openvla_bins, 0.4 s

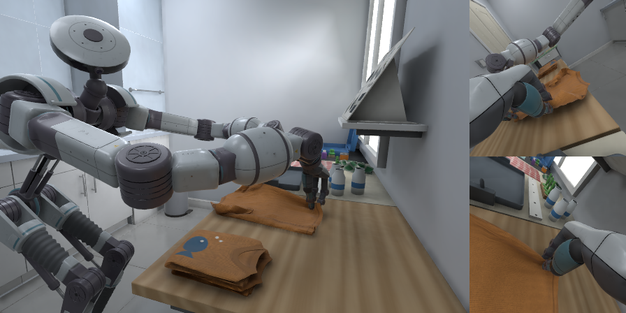R 269 158 906, 0 98 21, 73 -14 67, 0, tips 20 46 154, 31 63 155, 5 62 154. L 104 81 1059, -12 98 -17, 26 20 95, 0, tips 19 -48 154, 30 -64 155, 6 -63 153. Base. Camera 358, 1 -98 -19

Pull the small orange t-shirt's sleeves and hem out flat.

134 127 139 128 128 128 0 128 128 128 128 128 128 128 128 128 132 132 145 120 128 130 0 128 128 128 128 128 128 128 128 128 128 128 128
